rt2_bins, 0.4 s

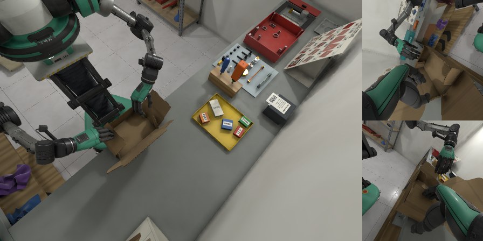R 438 -97 922, 0 13 -99, 2 99 13, 87, tips 15 -4 124, 21 98 125, 4 98 125, -13 99 122, -28 99 105. L 465 146 956, 41 -8 -91, 12 99 -3, 31, tips 16 -22 124, 21 -67 125, 4 -70 125, -12 -71 122, -28 -72 109. Base. Camera 813 1 1673, -24 30 -92, 68 73 6

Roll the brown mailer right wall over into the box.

0 128 128 128 128 128 128 25 128 128 128 128 128 128 128 127 128 128 128 128 128 128 128 145 139 94 131 118 100 183 128 128 128 128 127 128 128 128 128 128 129 128 128 128 128 128 128 128
